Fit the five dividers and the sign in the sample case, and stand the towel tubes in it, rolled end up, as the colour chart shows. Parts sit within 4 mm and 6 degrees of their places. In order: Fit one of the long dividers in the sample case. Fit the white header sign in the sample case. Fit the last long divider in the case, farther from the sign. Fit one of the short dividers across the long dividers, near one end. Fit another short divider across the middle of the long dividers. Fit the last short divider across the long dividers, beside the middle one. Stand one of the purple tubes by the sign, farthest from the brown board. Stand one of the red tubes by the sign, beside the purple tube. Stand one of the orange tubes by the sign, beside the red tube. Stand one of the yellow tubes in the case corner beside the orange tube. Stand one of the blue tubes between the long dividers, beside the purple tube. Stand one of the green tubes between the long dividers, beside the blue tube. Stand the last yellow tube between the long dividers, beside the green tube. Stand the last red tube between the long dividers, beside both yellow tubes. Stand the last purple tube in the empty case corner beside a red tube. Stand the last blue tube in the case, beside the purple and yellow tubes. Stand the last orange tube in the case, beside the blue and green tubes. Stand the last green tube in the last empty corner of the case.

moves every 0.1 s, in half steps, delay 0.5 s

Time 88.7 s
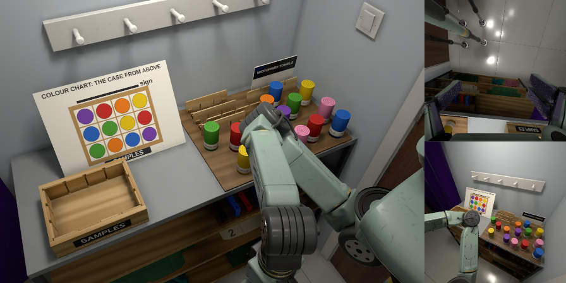C547 R531672312500600500417500444120e536642397

hold
B503502499
B510508496
B521516492
B531524488
B538530485
B543534483
B547536481
B549537481
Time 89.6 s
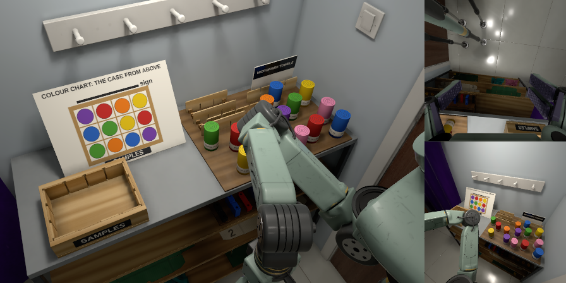C547 R528672313500600500417500445120e534642398

B546535482
B542533484
B536528486
B527521489
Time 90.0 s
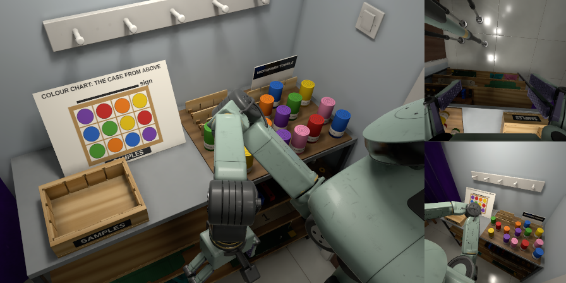C547 R508672325500600500414500449120e519642408

B517513493
B507505497
hold
hold
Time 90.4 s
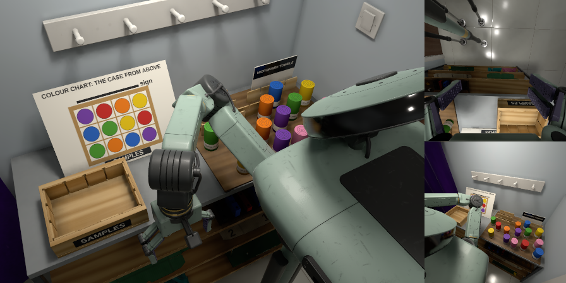C547 R485673340500600500412500453120e501642423

hold
hold
hold
R513500518
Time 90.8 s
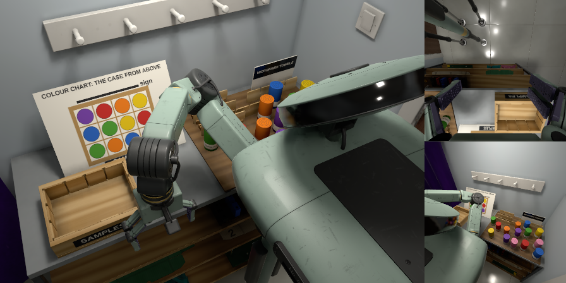C547 R478673345500600500411500455120e494642429

R528500537
R542500558500502500500
R555500576
R567498588
R573498598501502498500e608520578
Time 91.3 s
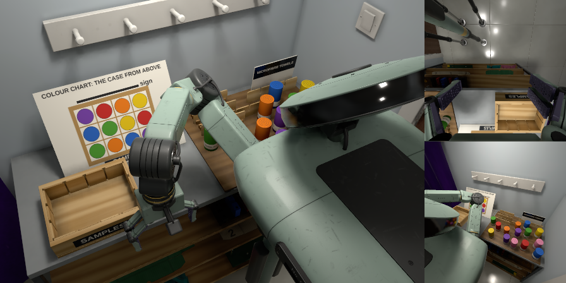C547 R479672345500600500411500455120e494642429

R577500605501504498500e650510580
R580500606e675512567
R583498610501502498500e694520551
R582498607502502496500e702524527
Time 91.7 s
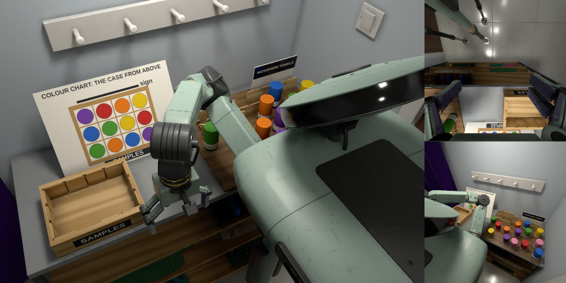C547 R488672357499600500410499456120e502646439

R574498597502502496500e693522500
R567498588e693510471
R564498585501502498500e701498437
R564498585e688492410
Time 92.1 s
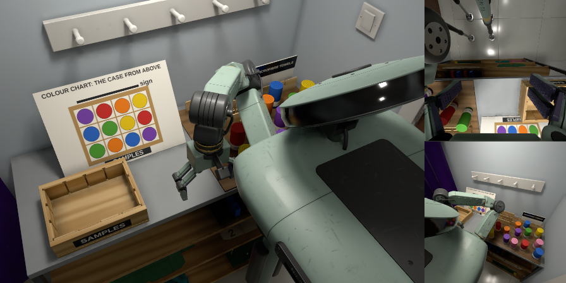C547 R504672379499600499410499457120e532651456

R565498588503504499500e666492392
R571498597e644490378
R577498605503502499500e618490376
R582498607503502499500e588490386
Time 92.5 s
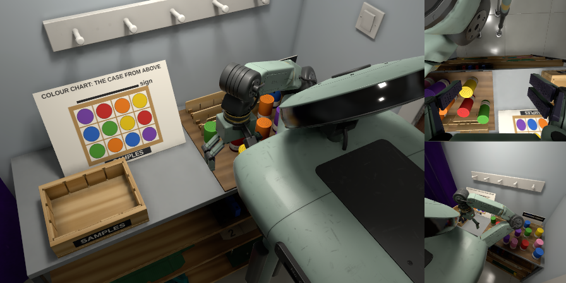C547 R520672401500600499409499458120e575656457

R582498607503502499500e558492409
R580498606503504499500e536490431
R578500603e522486448
R570500595e510472454
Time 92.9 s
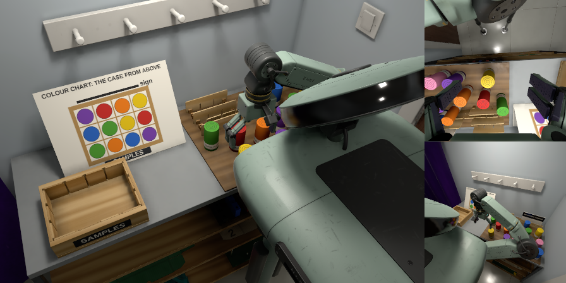C547 R535672420500600499408499460120e612656435

R559498582503502499500e501458455
R546498564e497468471
R532500543504502497500
R517502524
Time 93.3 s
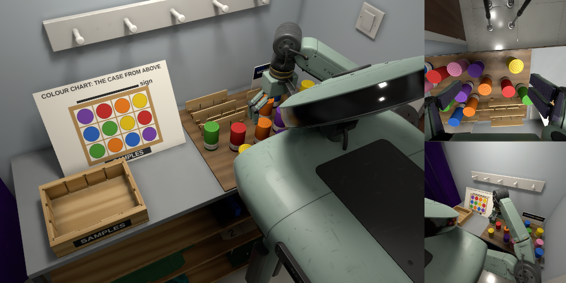C547 R552672443499600499407499462120e626654415

hold
hold
hold
hold
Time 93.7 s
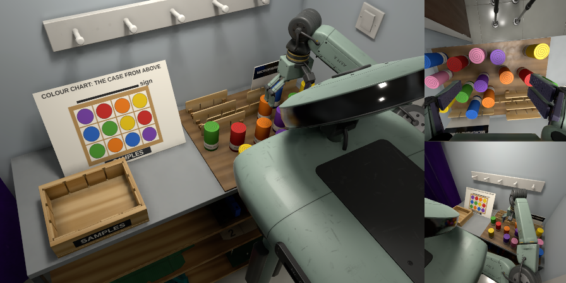C547 R565671461499600498407499463120e627648407

hold
hold
E507501
E528503
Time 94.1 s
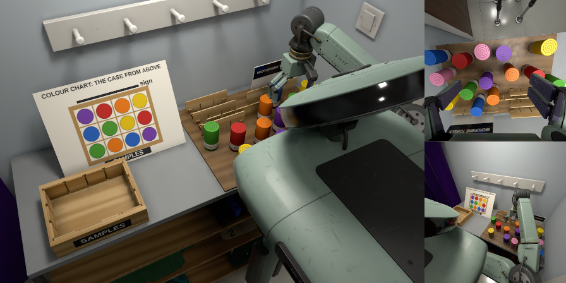C547 R567672464500600500407500464120e627648408

E556507
E574509
E572509
E549506
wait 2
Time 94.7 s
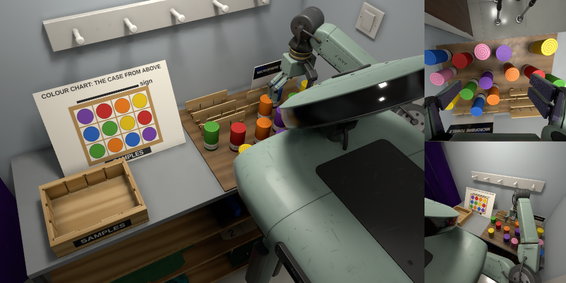C547 R567672464500600500407500464120e627648408

hold
hold
hold
hold
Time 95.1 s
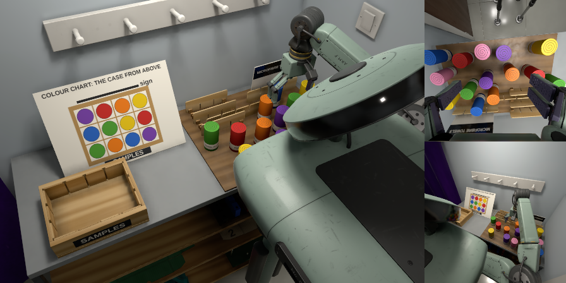C547 R567672464500600500407500464120e627648408

R494504508500510500460e498506513
R488510519500522500460e493504519
R482516525500528500460e489496518
R479518527500532500460e489500524
R479518530500536500460e487506531
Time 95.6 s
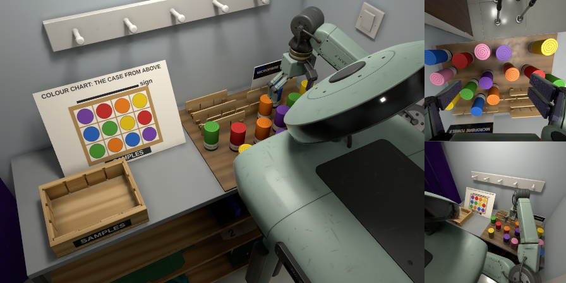C547 R567672464500600500407500464120e627648408

R476520533500540500460e486504532
R473522535501542501460e484506533
R471524540503546500460e481502533
R470526541500546500460
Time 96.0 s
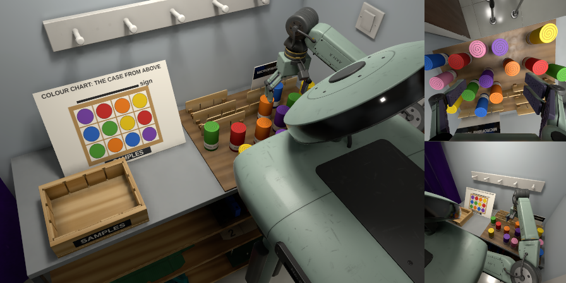C547 R564674468500600500402500480104e626648411

R470526541500548500460e477498531
R471526540503546500467e477502531
R470526541503546500500e476502533
R471526542501548501500e476508536
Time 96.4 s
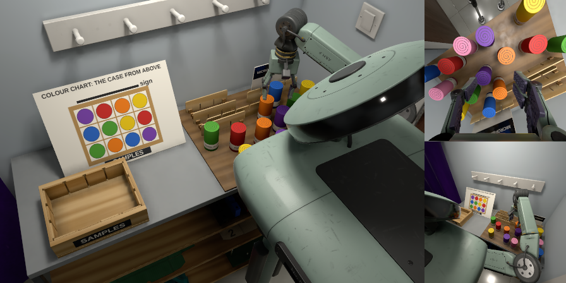C547 R559679475500600500401500511067e622649418

R471526540500546500500
R473526538500544500500
R477522534503540500500
R480520529503538500500
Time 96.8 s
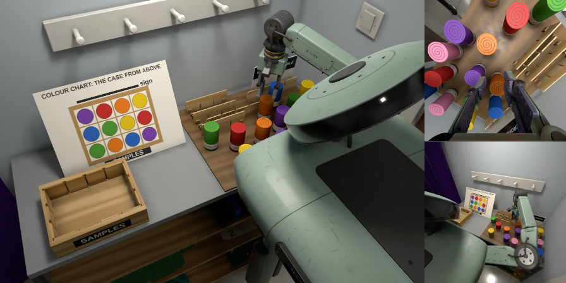C547 R552685484500600500411500545031e617649425

R482520527501534501500
R485518525501528501500
R488516519500522500500
R494508511501514499500
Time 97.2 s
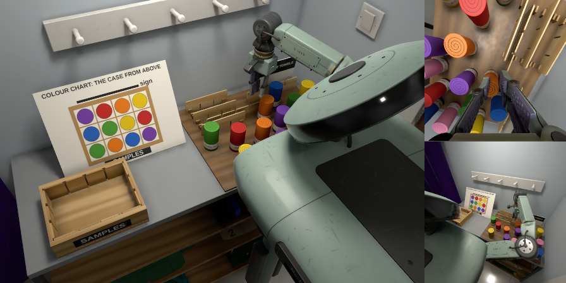C547 R546690493500600499431501573020e611649433

R498502504
hold
hold
hold
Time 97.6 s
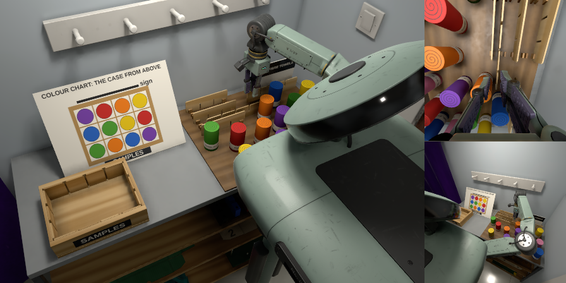C547 R542694499500600500451500587020e607649437

hold
hold
R499514501
R499530501
R499550501499500501500
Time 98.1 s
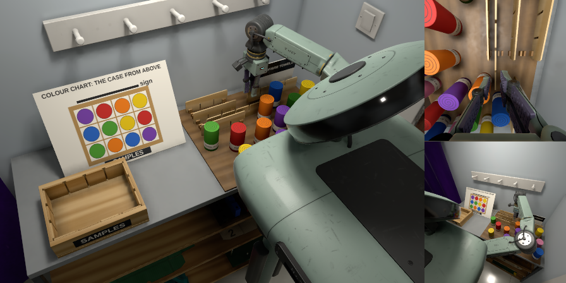C547 R542695500501600500455500589020e606649437

R500562500
R500560500
R500546500
R500538500
R500536500
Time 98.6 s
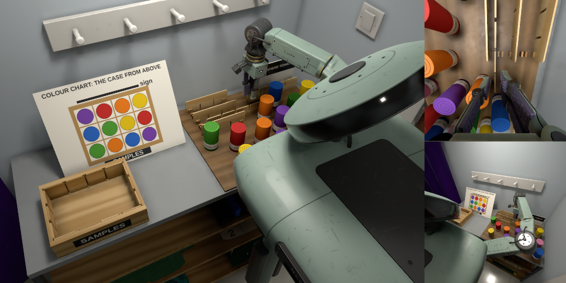C547 R542700500500600500455500589020e606650438

R500534500
R500528500
R500514500
R500504500
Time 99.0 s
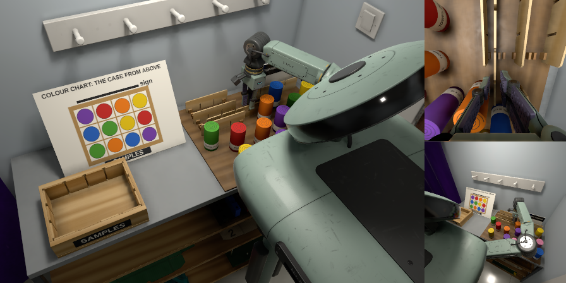C547 R542712500500600500455500589020e608656439

hold
hold
R500500500500500500480
hold
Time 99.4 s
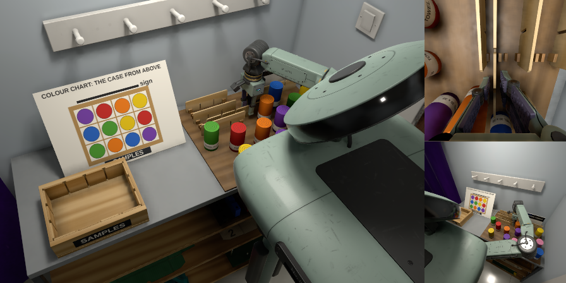C547 R542718500500600500455500589020e609660440

hold
hold
hold
hold
hold
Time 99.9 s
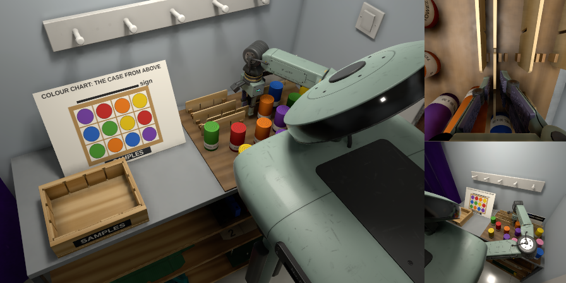C547 R542718500500600500455500589017e609660440

hold
R500494500
R500484500
R500470500
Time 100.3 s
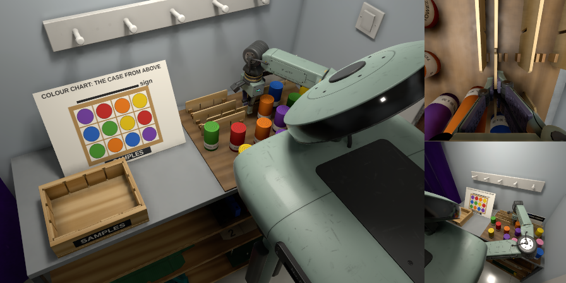C547 R542718500500600500455500589004e609660440

R500458500
R492450500
R476442497
R451440485501498499500
R428446465
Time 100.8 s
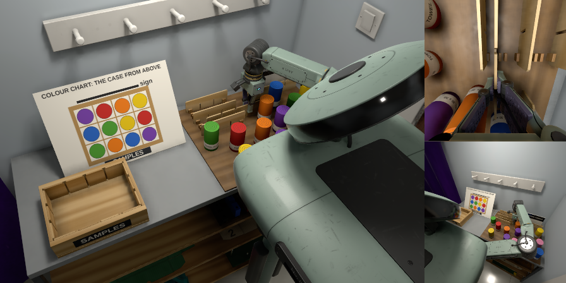C547 R542716500500600500455500589004e609659440

R409454447501498501500e463488522
R401462436501498501500e459496526
R395470425e449482524
R393476421500498500500e442486528
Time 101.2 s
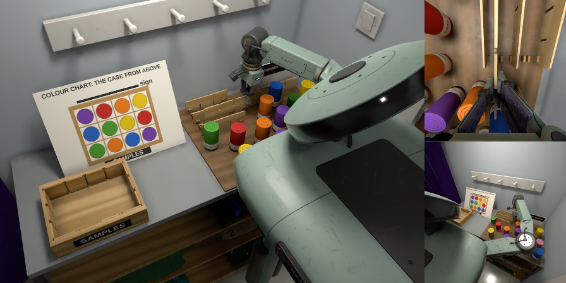C547 R538704499500600500455500589004e606654440

R394484418499498501500e437502535
R398490417499498501500e431496531
R397492413e422492527
R397494413e413504533
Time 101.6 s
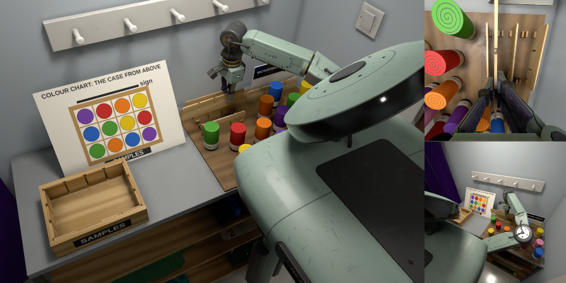C547 R518695487500600502453498588004e598650444

R398498411e408502527
R400504410e404492516
R400506407e396508519
R400508407499502501500e390512513
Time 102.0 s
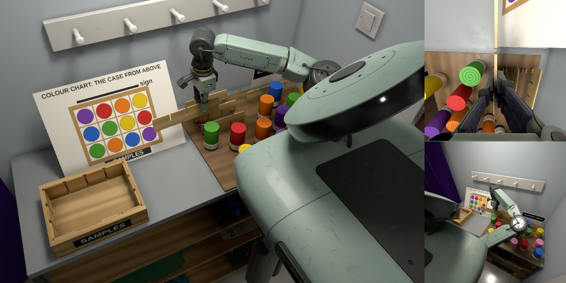C547 R495691469501600502452499588003e584647450

R401512406
R406510407499502501500e390504492
R404512409e383520490
R401518409500502503500e384516479
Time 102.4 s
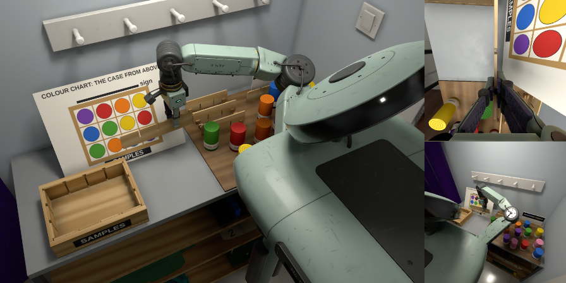C547 R473691449501600502452499588003e564646455

R409518415e398504468
R419516422
R432516437
R453516457499502501500
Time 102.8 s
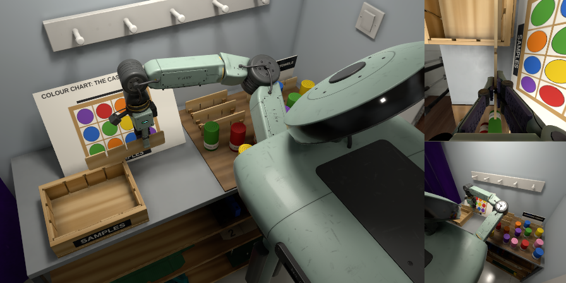C547 R451693429501600501453500588003e539648456

R476510479
R492502494
R497500500500500503500
hold
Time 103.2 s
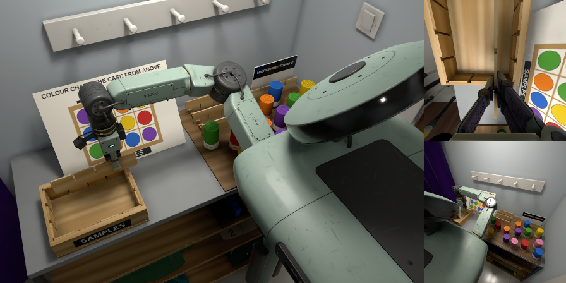C547 R432697410501600501454499589003e515650449

hold
hold
R501498501
hold
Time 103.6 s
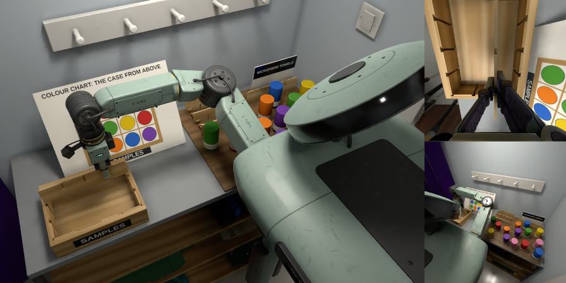C547 R428699406500600501455499589003e508650445

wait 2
R500504500
R500508500
R500510500
R501510501
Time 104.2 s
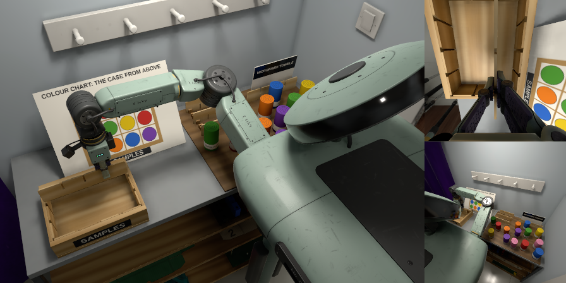C547 R428699406499600501455499589003e508650446

R501512501
R500512500
R500512500
R500512500
R500510500
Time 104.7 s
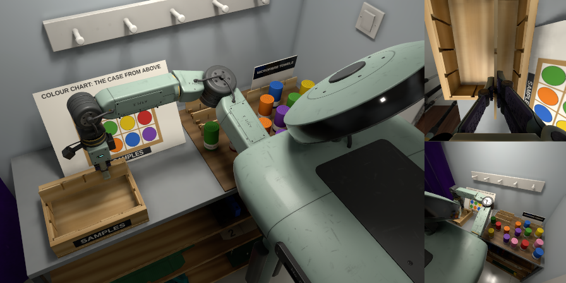C547 R428700406500600501455499589003e508651446

R500510500
R500510500
R500506500
hold
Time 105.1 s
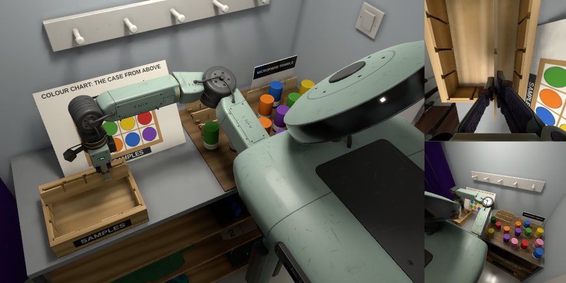C547 R428703406500600501455499589003e508652446

hold
R500510500
R500524500
R500534500
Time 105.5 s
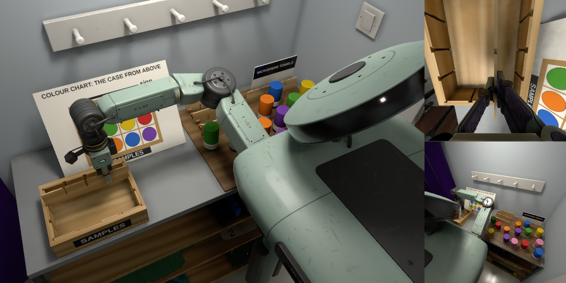C547 R428705406500600501455499589003e508653447

R500536500
R500536500
R500534500
R500528500
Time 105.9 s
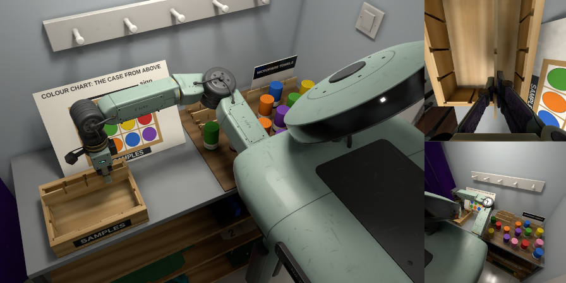C547 R428706406499600501455499589003e508653447

R500518500
hold
hold
R500500500
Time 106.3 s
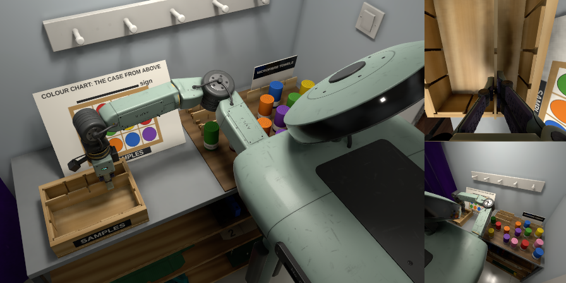C547 R428714406500600501455499589003e508657448

hold
hold
hold
R500500500500500500518
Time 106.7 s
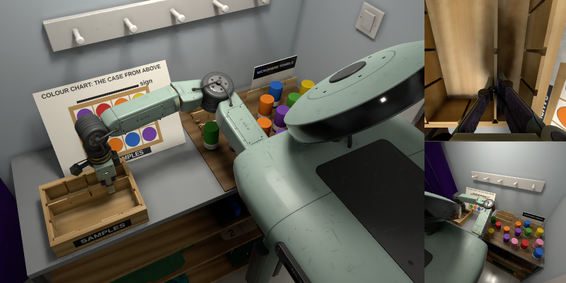C547 R428718406499600501455499589003e507658449

hold
hold
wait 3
R500496500
R500488500
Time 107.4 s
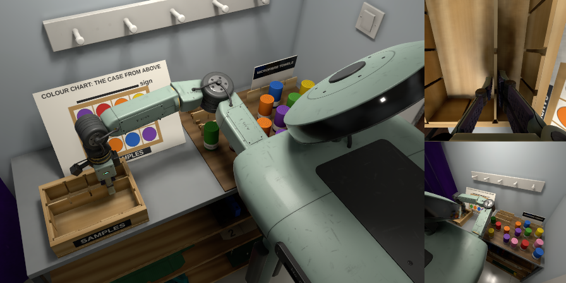C547 R428718406499600501455499589015e507658449

R500474500
R501456499
R510444505
R529442520
R552446537
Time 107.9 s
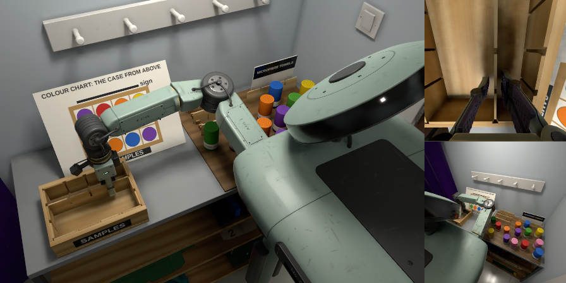C547 R428718406500600501455499589024e507658449

R571450552
R585454564500500500500
R594460574500498500500
R599468580501498501500
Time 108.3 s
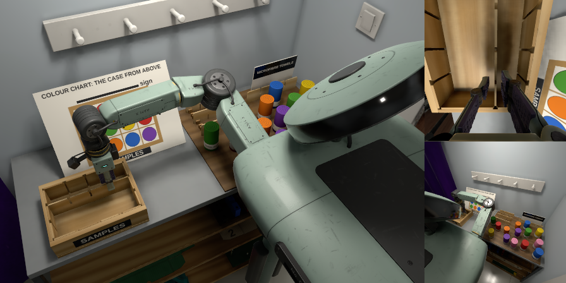C547 R429709406499600501455499589024e509654448

R605472583
R605476583501500499500
R602480583501500499500
R606482587503500500500
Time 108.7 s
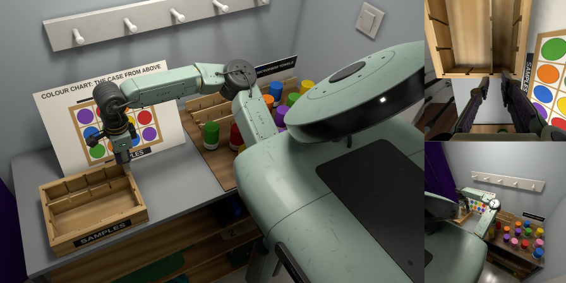C547 R443698417499600501455498589024e525649453

R605482586
R603484584501498501500e606518483
R606486587e606504468
R606486587503500500500e598502462
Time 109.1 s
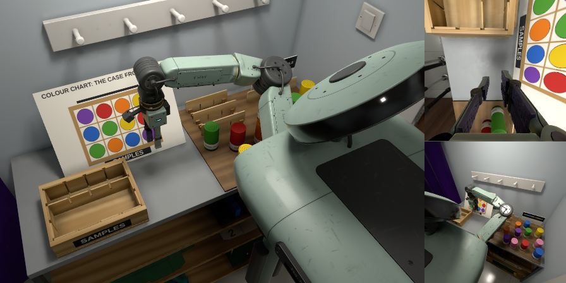C547 R465691434497600502454497589024e551650458

R602486586503500500500e589492455
R602488586503498500500e579496456
R605488589504500502500e569504460
R602488589503500503500e559496458
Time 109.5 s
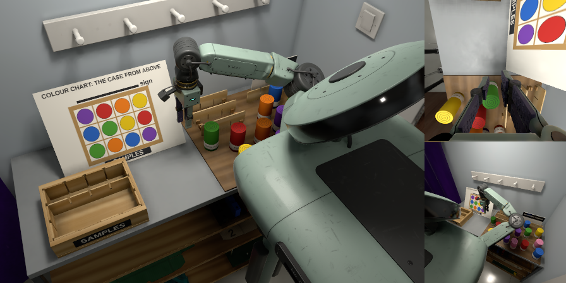C547 R488687453495600503453495588024e576655456

R599488588503500503500e546496464
R600488590
R597490590503500500500
R599492594503500500500
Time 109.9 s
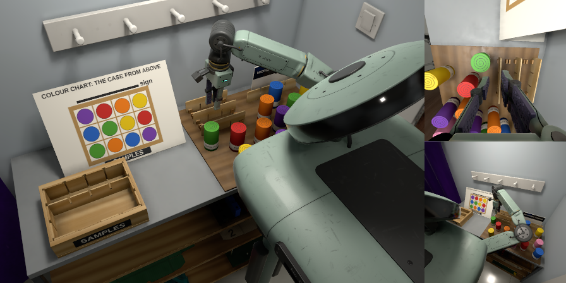C547 R511684472494600505453493588024e596654447

R597490595503500500500
R590490597
R580492595502502496500
R569496591500502494500
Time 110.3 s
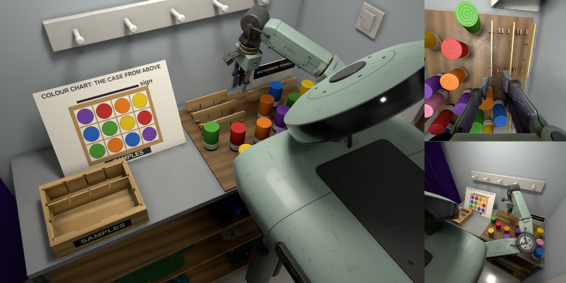C547 R533681491491599506453491588024e607655440

R555496588499502493500
R540498580498502491500
R521502562498502489500
R508502539499502490500
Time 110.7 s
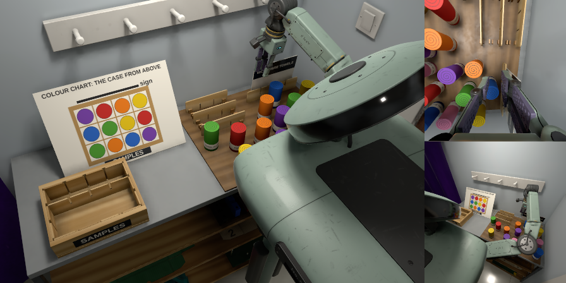C547 R554679512490599506453490588024e607657441

R500502518
hold
hold
hold
